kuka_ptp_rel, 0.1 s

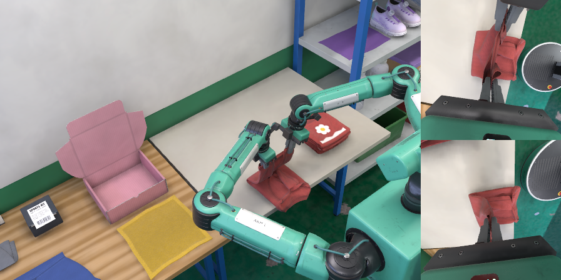R joints 105 28 -104 94 -76 70 -27, 620 -57 941, 7 19 -98, -100 -1 -7, 5. L joints 98 30 -95 95 98 -76 -26, 621 65 939, 7 -20 -98, -100 0 -7, 4. Torso joints 546. Base. Camera -333 837 2243, 63 -36 -69, -57 -82 -9

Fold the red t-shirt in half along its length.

R: PTP_REL {A1 0.05, A2 0.46, A3 -0.54, A4 1.84, A5 -2.03, A6 -1.39, A7 1.57}
R: GRIP(0.0)
L: PTP_REL {A1 -0.10, A2 0.53, A3 -0.42, A4 1.94, A5 -1.97, A6 1.20, A7 1.72}
L: GRIP(6.5)
